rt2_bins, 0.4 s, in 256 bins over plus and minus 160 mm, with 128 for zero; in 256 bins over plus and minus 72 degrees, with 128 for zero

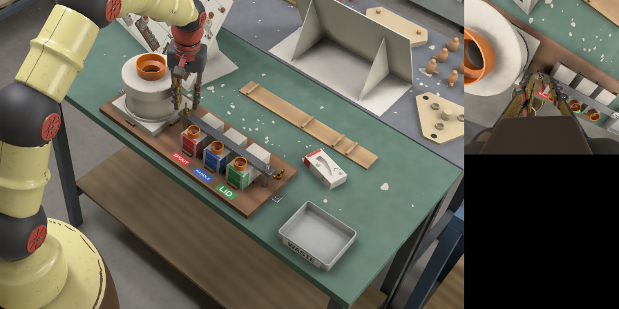R 620 230 118, 0 0 -100, 64 -77 0, 32. Camera -153 -745 1316, 46 47 -75, 76 -65 6

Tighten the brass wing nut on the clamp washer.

0 128 128 112 128 128 136 240
